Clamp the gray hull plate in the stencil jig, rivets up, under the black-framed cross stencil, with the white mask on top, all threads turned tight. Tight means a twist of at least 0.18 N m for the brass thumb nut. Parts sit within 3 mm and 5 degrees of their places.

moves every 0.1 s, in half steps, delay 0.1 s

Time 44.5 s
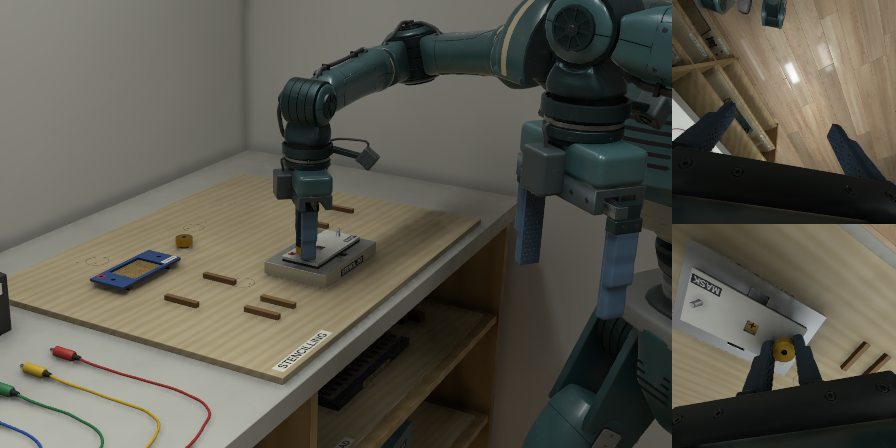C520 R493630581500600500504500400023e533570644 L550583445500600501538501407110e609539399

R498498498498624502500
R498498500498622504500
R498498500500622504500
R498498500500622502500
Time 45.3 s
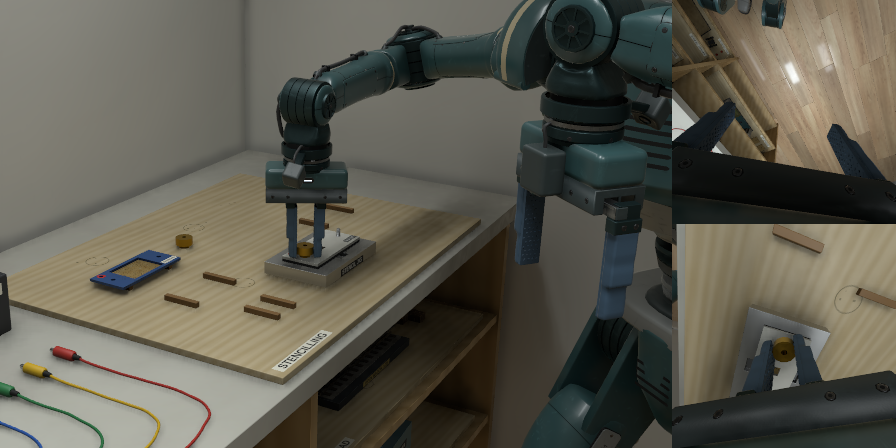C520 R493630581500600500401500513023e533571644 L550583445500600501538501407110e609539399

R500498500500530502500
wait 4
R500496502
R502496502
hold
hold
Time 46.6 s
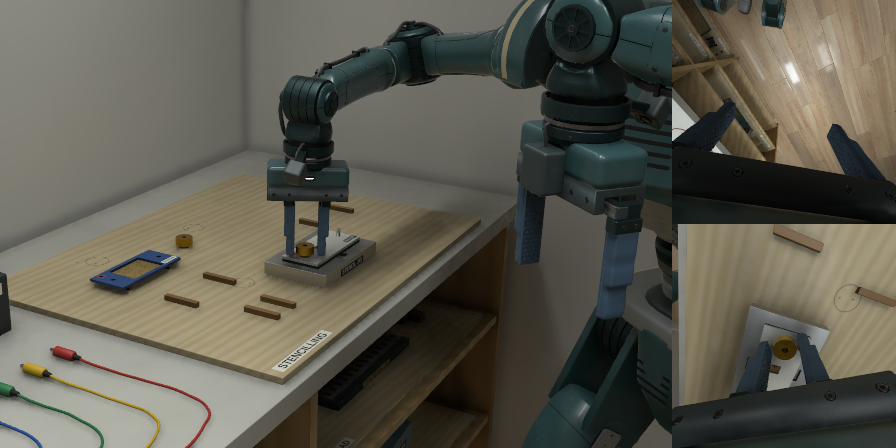C520 R493630581499600500404499472032e533570645 L551583445500600501538501407110e609539399

R498502500502376500500
R500502502502378500500
R500500500502378498500
R500500500502378498500
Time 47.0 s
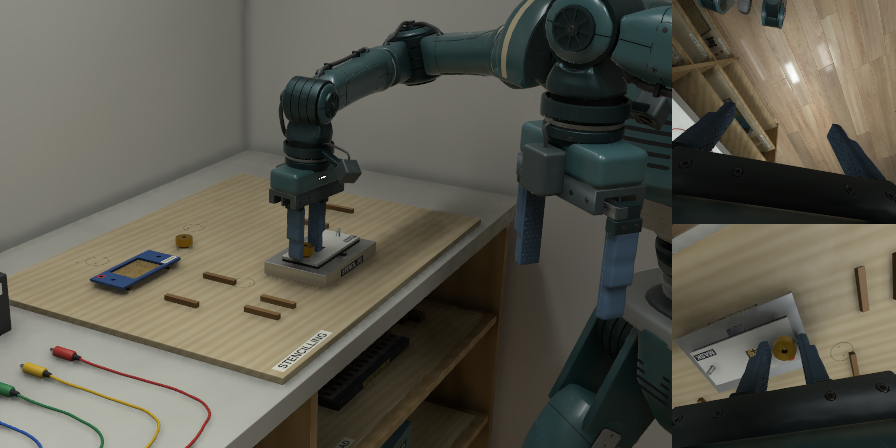C520 R493630581499600500461500408032e533570645 L551583445500600501538501407110e609539399

R500500500500378498500
R500500500500378500500
R500500500502378500500
R500500500502378500500
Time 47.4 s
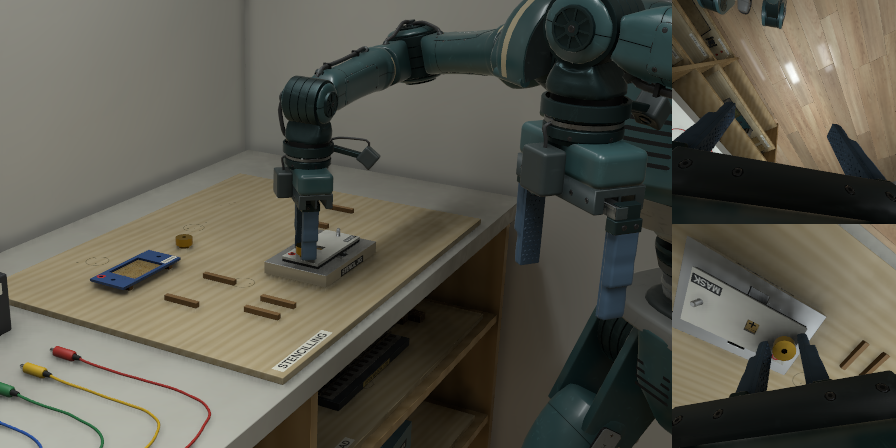C520 R493630581499600500546500411032e533570645 L551583445500600501538501407110e609539399

R500500500502380498500
R500500500502378498500
R500500498500378500500
R500500500500378500500
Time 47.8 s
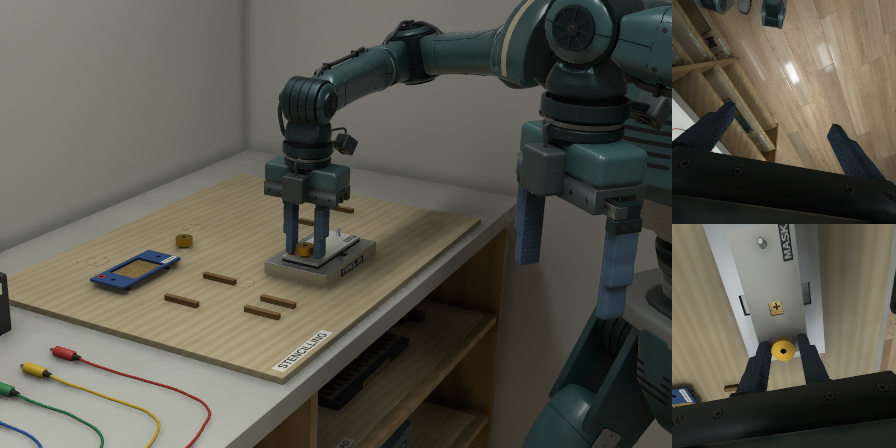C520 R493630581500600500598500478032e533570645 L550583445500600501538501407110e609539399

R500500500502378500500
R500500500502378500500e496492498
R500500500502378500500
R500498502502378500500
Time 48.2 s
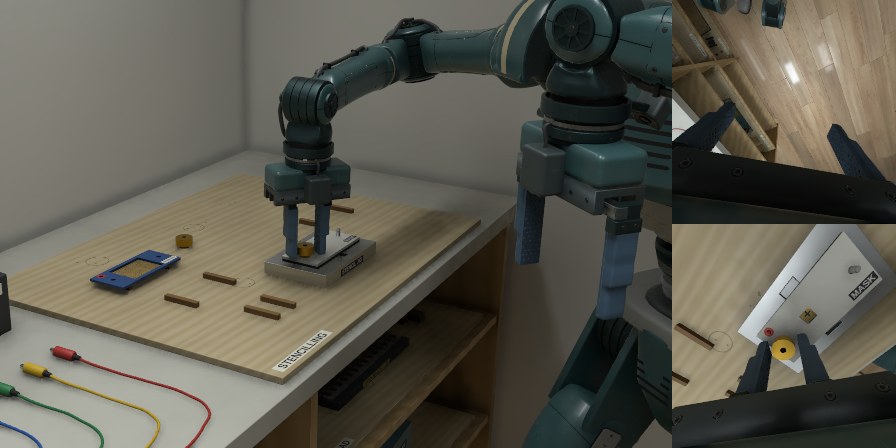C520 R493630581499600500579501561032e533568645 L550583445500600501538501407110e609539399

R500500500502378498500
R500500500502378498500
R500500500500378498500
R500500500500378500500
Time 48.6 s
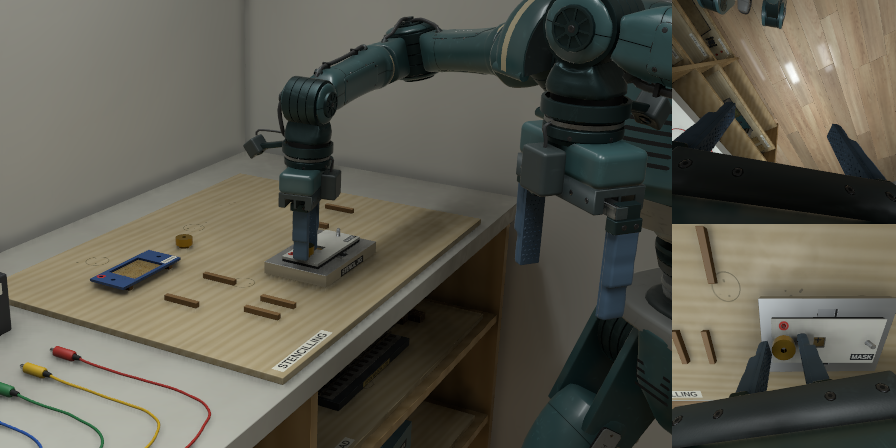C520 R493630581500600500503500600032e532568645 L550583445500600501538501407110e609539399

R500500500500378500500
R500500500502394500484
R500500500500476500500
R500500498500564500500
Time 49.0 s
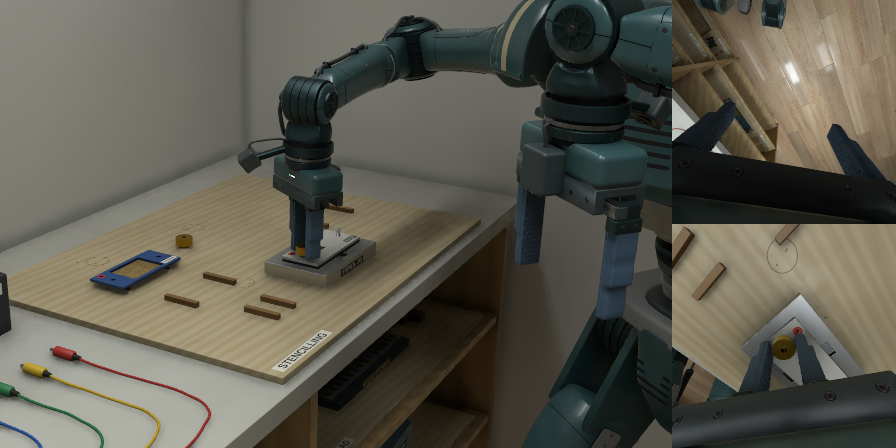C520 R493630581499600500445499584024e533568645 L550583445500600501538501407110e609539399

R500500500498612500500
R500500500498622500500
R500500500500624500500
R500500500500622500490
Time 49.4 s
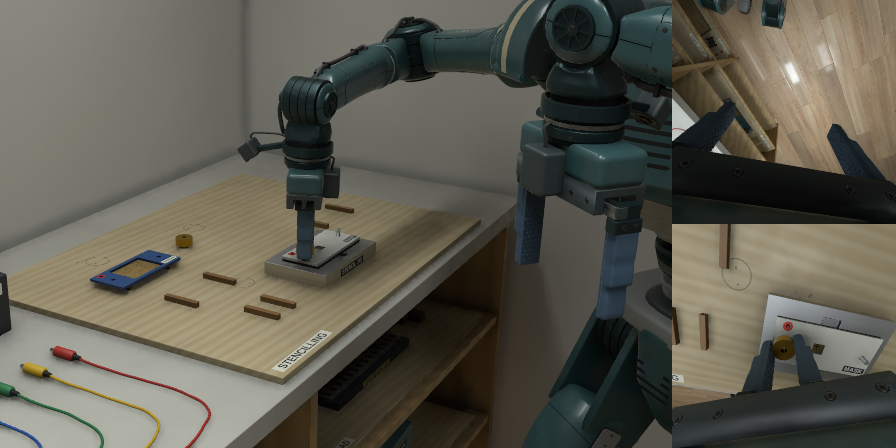C520 R493630581500600500526500597023e533569645 L550583445500600501538501407110e609539399

R500500500498620502500
R500500500498622502500
R500500500498622502500
R500500500498622502500e500492502
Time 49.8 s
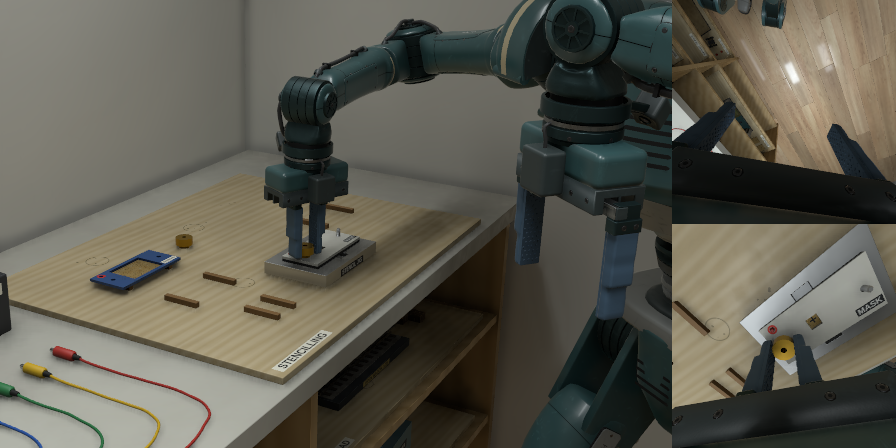C520 R493630581500600501591500542023e533570645 L550583445500600501538501407110e609539399

R500500500498622502500
R500498500498622502500
R500498500498622502500
R502498500498622502500
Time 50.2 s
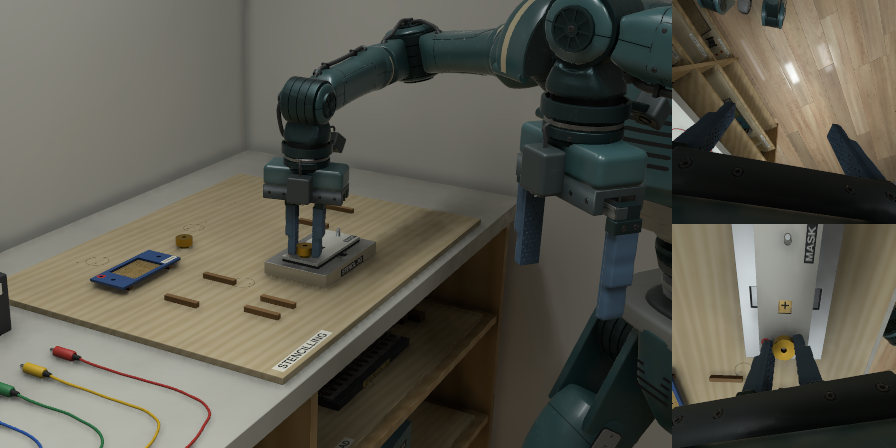C520 R493630581500600501590500457023e532569645 L550583445501600501538501407110e609539399

R502498500498622502500
R502498500498622502500
R502498500498622502500
R502498500500622502500
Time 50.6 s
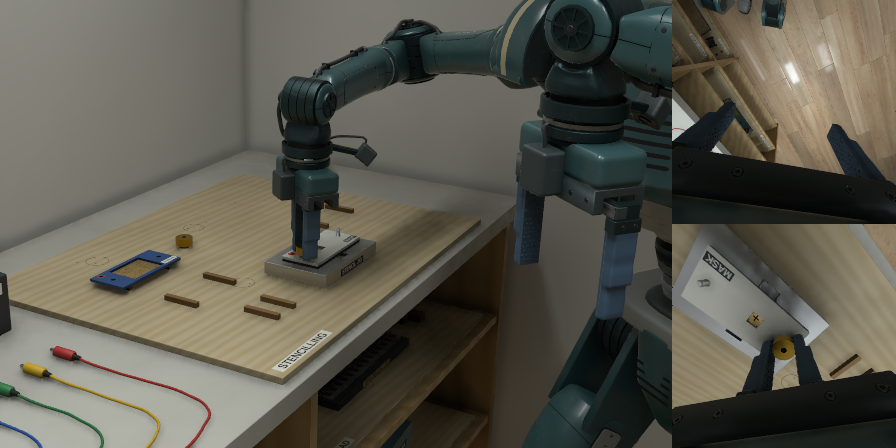C520 R493630581500600500524500403023e533569645 L550583445500600501538501407110e609539399

R502498500500622500500
R502498500498622502500
R502498500498622502500
R502498500498622502500
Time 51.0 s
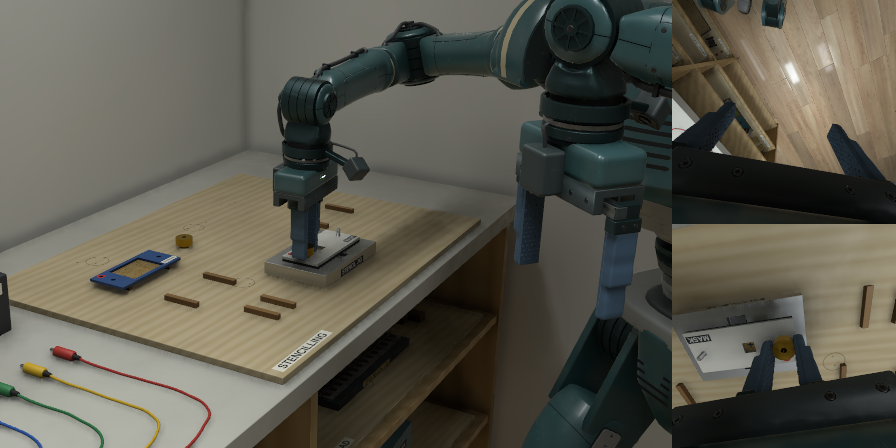C520 R493630581499600501441500419023e533570645 L550583445500600501538501407110e609539399

R502498500498622500500
R502498500498622502500
R502498500498622502500
R502498500498614502500
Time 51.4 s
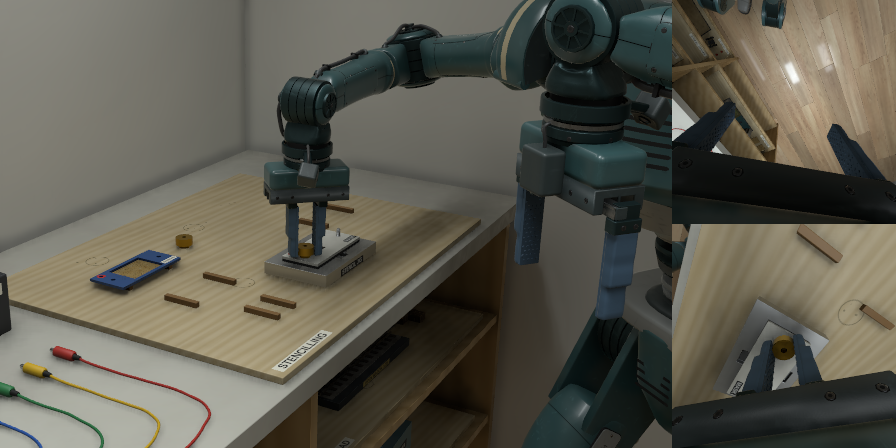C520 R493630581500600501400500494023e533571644 L550583445501600501538501407110e609539399

R502498500498572502500
hold
R500498500500506502500
hold
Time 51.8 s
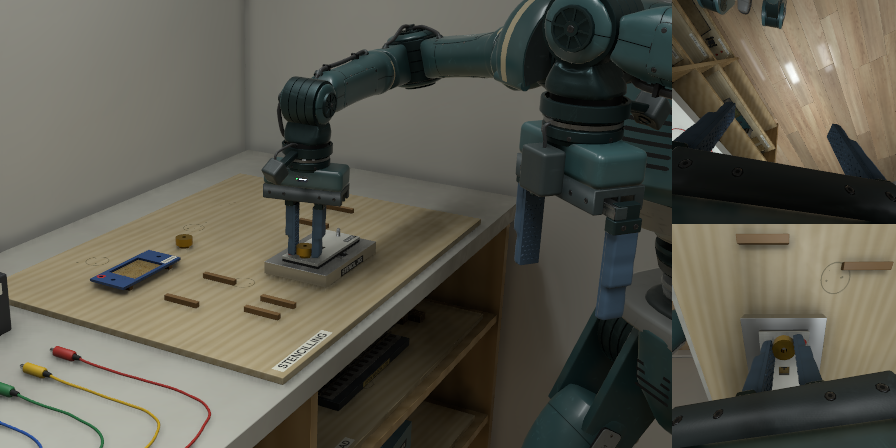C520 R493630581500600500403500526023e533571645 L550583445500600501538501407110e609539399

hold
R500498500500450500510e500492502
R500498500500400500509
R500498500500378500500
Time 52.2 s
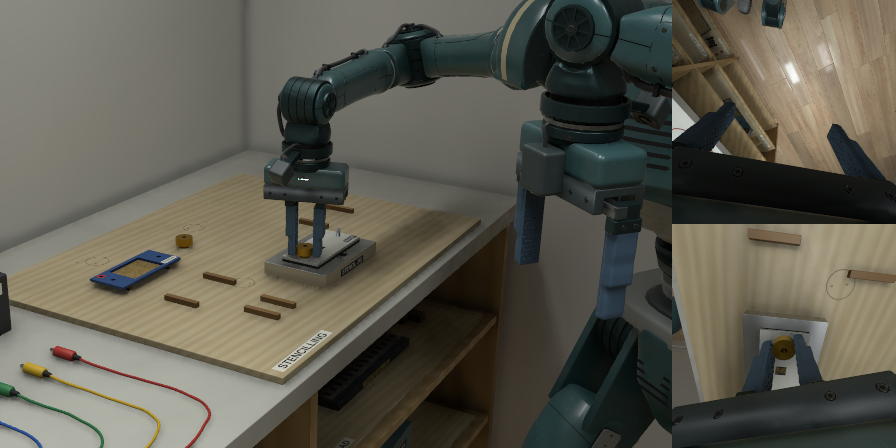C520 R493630581500600500400500504028e533571645 L550583445500600501538501407110e609539399

R502500500502380500500
R500500500502378500500
R500500500502378500500
R500500500500378500500
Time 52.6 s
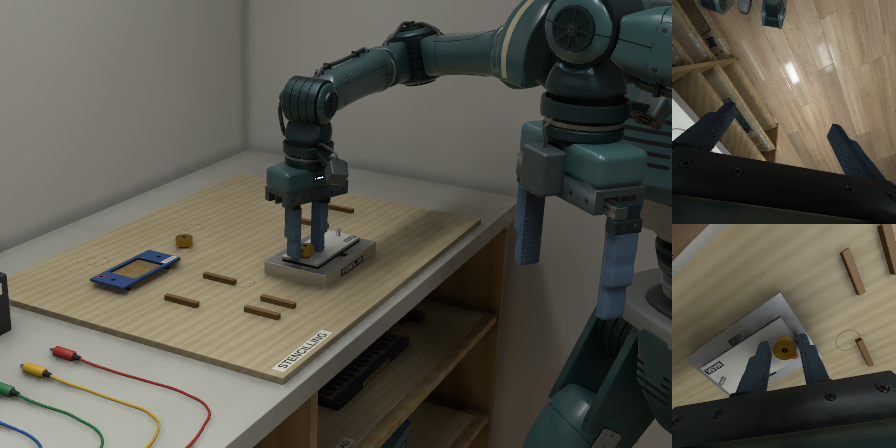C520 R493630581499600500441500419032e533570645 L550583445500600501538501407110e609539399

R500500500500378498500
R500500500502378498500
R500500500502378500500
R500500500502378500500
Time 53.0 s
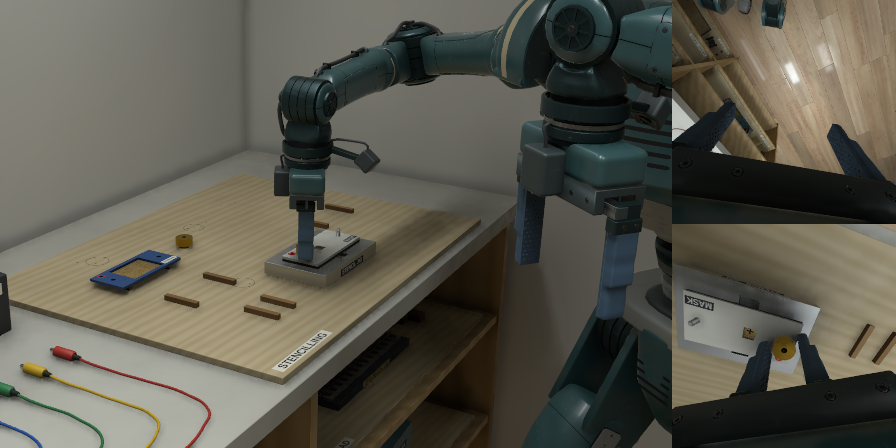C520 R493630581500600500525500403032e533570645 L550583445500600501538501407110e609539399

R500500500502378500500
R500500500500378500500
R500500500500378498500
R500500500502378498500
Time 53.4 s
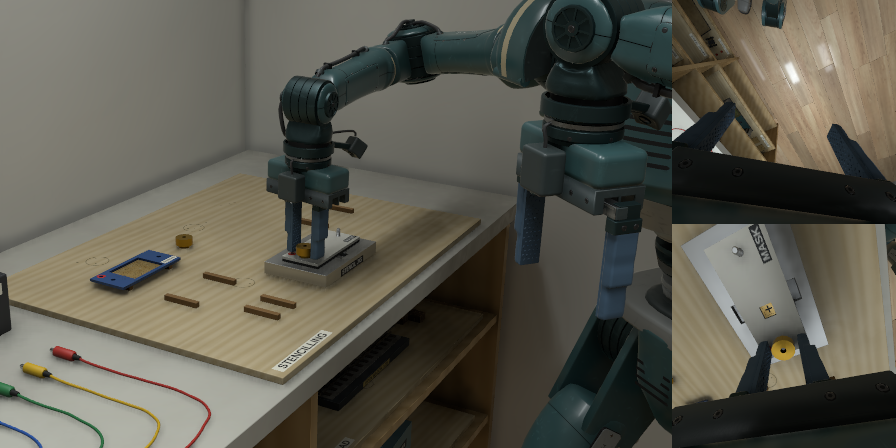C520 R493630581500600500591500458032e533569645 L550583445500600501538501407110e609539399

R500500500502378500500
R500500500502378500500e498488502
R500500500502378500500
R498500500500378500500
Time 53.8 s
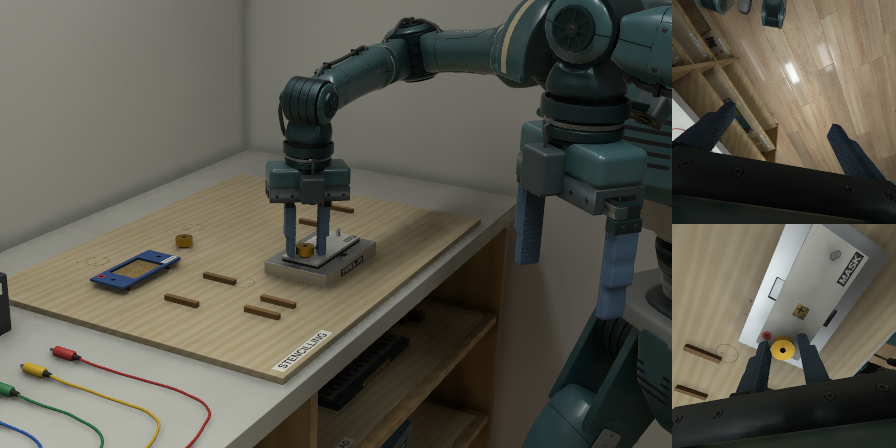C520 R493630581499600501590500543032e532568645 L551583445500600501538501407110e609539399

R500500500500378498500
R500500500502378498500
R500500498502378500500
R500500500500378500500
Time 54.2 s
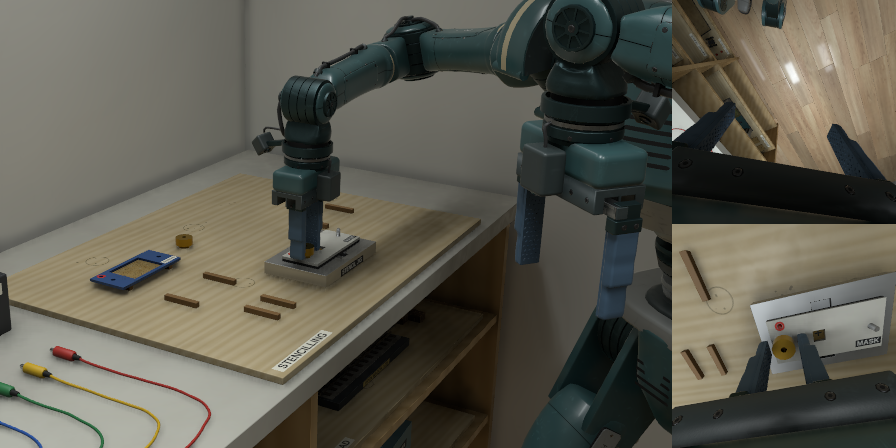C520 R493630581500600500525500597032e532568645 L550583445500600501538501407110e609539399

R502500500500378500500
R500500500502378500500
R500500500502394500484
R500500500500474500500
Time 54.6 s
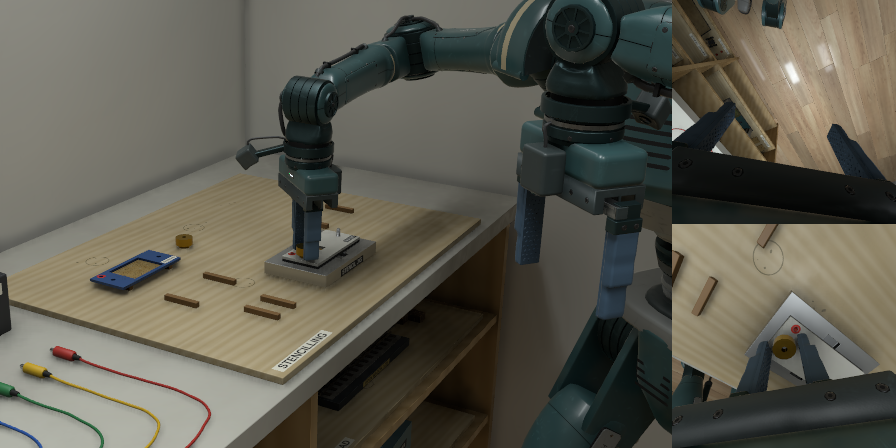C520 R493630581499600500445499583030e532568645 L550583445500600501538501407110e609539399

R500500500498564500500
R500500500498612500500
R500500500498620500500
R500500500498620500500
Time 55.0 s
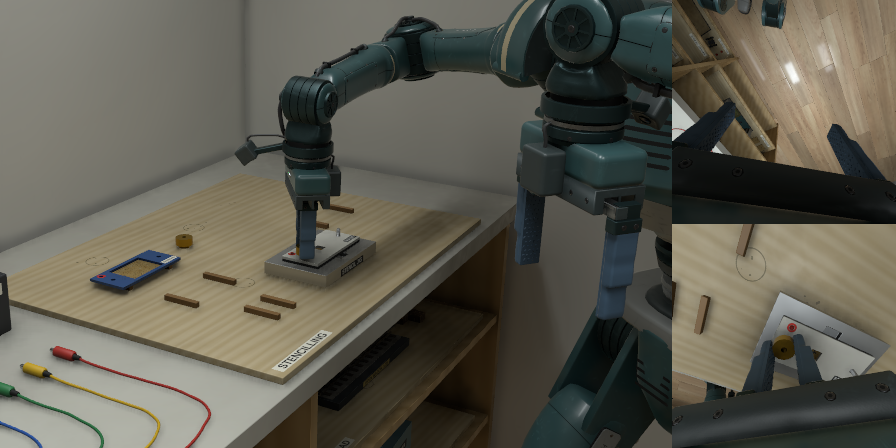C520 R493630581499600500503500600023e532568645 L550583445500600501538501407110e609539399

R500500500498622500490
R500500500498622500500
R500500500498620502500
R500500500498620502500
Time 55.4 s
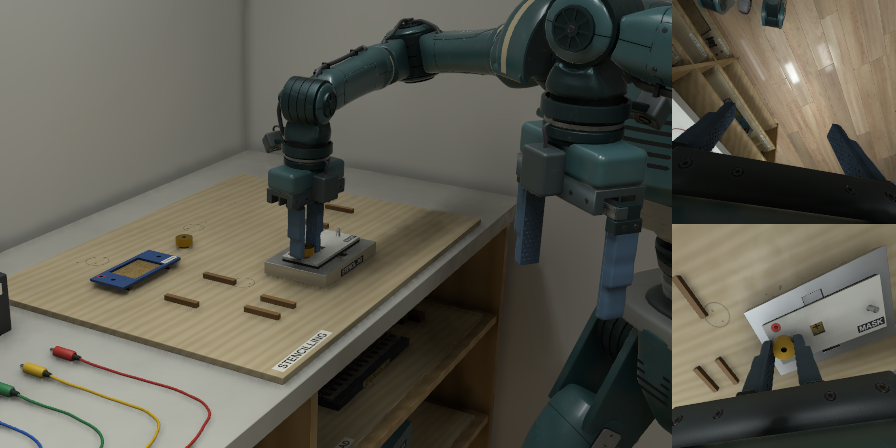C520 R493630581500600501578500562023e532569645 L550583445500600501538501407110e609539399

R500500500498620502500
R500500500498622502500
R500500500498622502500
R500500500498620502500
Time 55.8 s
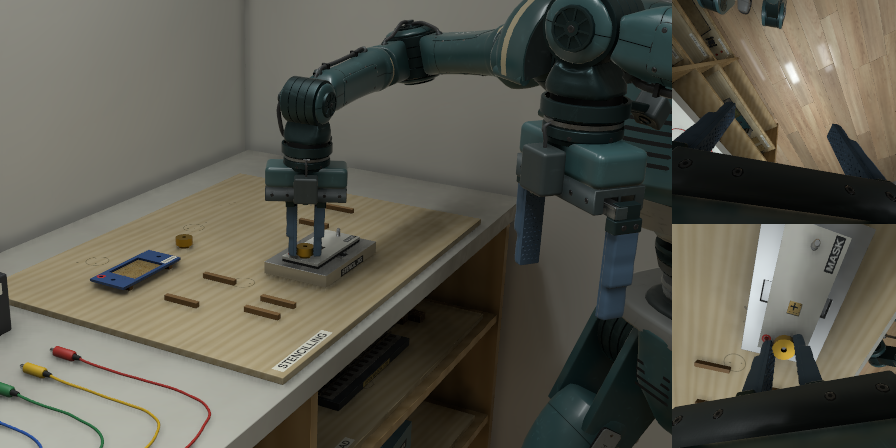C520 R493630581500600500598500480023e533570645 L550583445500600501538501407110e609539399

R502500500498620502500e502494502
R502500500500622502500
R502500500500622502500
R502498500498620502500
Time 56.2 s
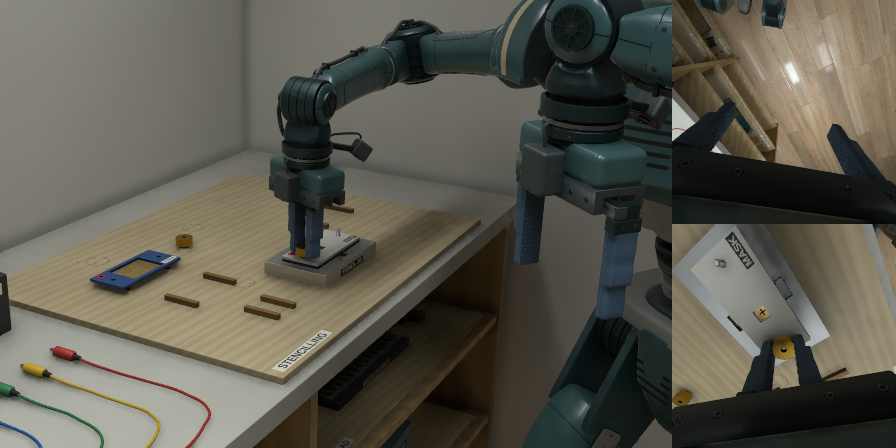C520 R493630581500600500548500412023e533570645 L550583445500600501538501407110e609539399

R502498500498620502500
R502498500498622502500
R502498500498620500500
R502498500498620500500
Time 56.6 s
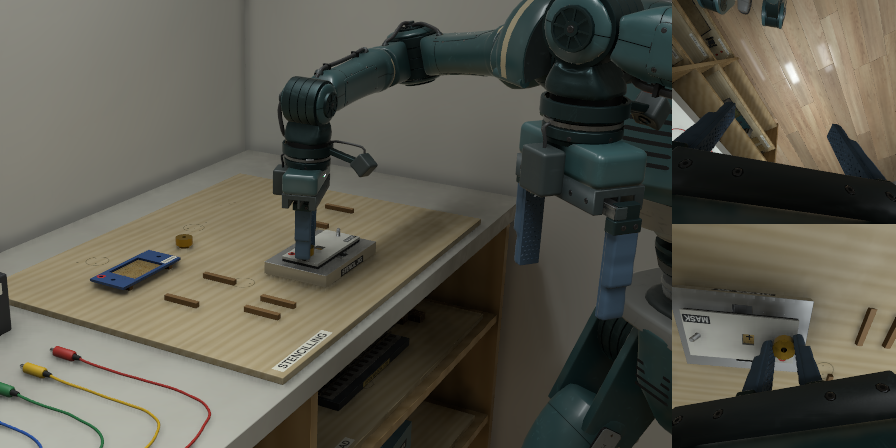C520 R493630581499600500464500407023e533570645 L550583445501600501538501407110e609539399

R502498500498614500500
R502498500498574500500
hold
hold
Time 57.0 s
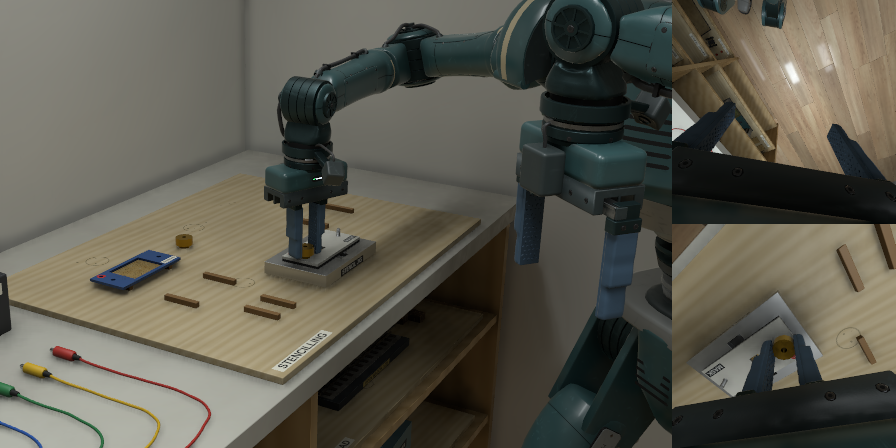C520 R493630581500600500422500438023e533571645 L550583445500600501538501407110e609539399

hold
R500498500500518500500
R500498500500530500500
R500498500500526500500e498490502
